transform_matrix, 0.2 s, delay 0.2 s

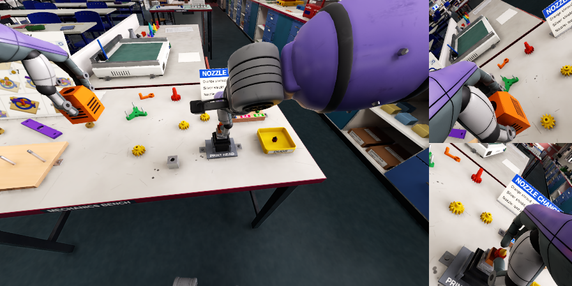R 508 24 97, 8 1 -100, 96 27 8, 10, tips 18 29 107, 17 65 108, 7 43 73, -10 40 66. L 427 319 207, 0 0 -100, -97 -24 0, 45, tips 16 -18 125, 24 -78 126, 6 -78 125, -10 -44 55. Camera 196 9 378, 66 8 -75, 12 -99 0
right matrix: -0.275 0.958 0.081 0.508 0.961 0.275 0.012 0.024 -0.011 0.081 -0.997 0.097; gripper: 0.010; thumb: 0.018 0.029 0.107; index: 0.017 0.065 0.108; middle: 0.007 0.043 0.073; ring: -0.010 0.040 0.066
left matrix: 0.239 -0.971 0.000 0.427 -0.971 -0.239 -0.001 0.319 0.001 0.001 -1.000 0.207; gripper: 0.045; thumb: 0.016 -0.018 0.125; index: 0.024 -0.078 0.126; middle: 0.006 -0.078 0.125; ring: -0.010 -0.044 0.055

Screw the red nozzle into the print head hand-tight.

right matrix: -0.611 0.788 0.072 0.510 0.791 0.609 0.053 0.025 -0.002 0.089 -0.996 0.095; gripper: 0.002; thumb: 0.018 0.032 0.107; index: 0.019 0.057 0.108; middle: 0.007 0.043 0.074
left matrix: 0.239 -0.971 -0.001 0.427 -0.971 -0.239 0.000 0.320 0.000 0.001 -1.000 0.207; gripper: 0.029; thumb: 0.017 -0.038 0.121; index: 0.023 -0.068 0.124; middle: 0.006 -0.070 0.123
